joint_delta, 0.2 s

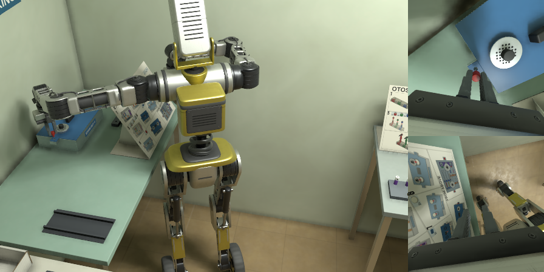R joints 85 8 -84 111 -92 97 -53, 301 40 1021, 0 0 -100, -40 -92 0, 26. L joints 86 103 -102 87 -88 74 3, 261 614 930, 0 0 -100, 32 -95 0, 16. Torso joints 463. Base. Camera -1438 293 2105, 78 -17 -61, -23 -97 -1

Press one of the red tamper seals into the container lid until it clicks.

L499500499499500498499484 B500500500
